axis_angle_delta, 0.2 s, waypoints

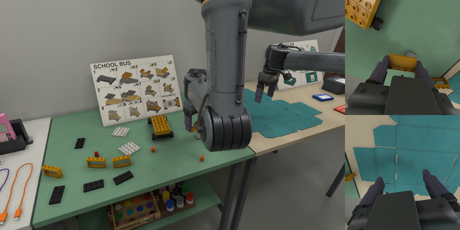R 170 -290 897, 0 0 -100, 0 -100 0, 94. L 239 96 851, 0 -1 -100, 2 -100 1, 62. Base. Camera -282 600 1332, 69 -51 -51, -60 -80 0

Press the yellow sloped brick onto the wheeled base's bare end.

right position: 0.0 0.0 0.0
left position: 5.9 1.7 1.1; rotation: 0.04 -0.05 -1.00 7.5; gripper: 5.2
